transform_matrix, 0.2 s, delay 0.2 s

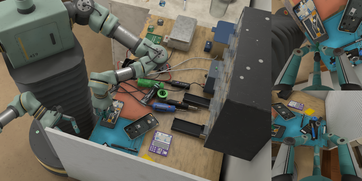R 411 -30 141, 71 50 -50, 49 -86 -15, 36, tips 0 -26 146, 23 13 147, -22 12 146. L 343 143 100, 0 0 -100, 72 70 0, 6, tips 0 14 146, 9 -5 147, -8 -3 146. Base. Camera 1015 -79 1259, -50 29 -82, 48 87 1
right matrix: 0.505 0.494 0.708 0.411 0.143 -0.857 0.496 -0.030 0.851 -0.149 -0.503 0.141; gripper: 0.036; thumb: 0.000 -0.026 0.146; index: 0.023 0.013 0.147; middle: -0.022 0.012 0.146
left matrix: -0.695 0.719 -0.004 0.343 0.719 0.695 0.001 0.143 0.004 -0.002 -1.000 0.100; gripper: 0.006; thumb: 0.000 0.014 0.146; index: 0.009 -0.005 0.147; middle: -0.008 -0.003 0.146
base: 0.000 0.000 0.000

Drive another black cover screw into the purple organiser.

right thumb: 0.000 -0.025 0.146; index: 0.022 0.013 0.146
left matrix: 0.292 0.957 -0.005 0.343 0.957 -0.292 -0.003 0.146 -0.004 -0.003 -1.000 0.100; gripper: 0.035; thumb: 0.000 -0.020 0.122; index: -0.021 0.018 0.117; middle: 0.021 0.019 0.117
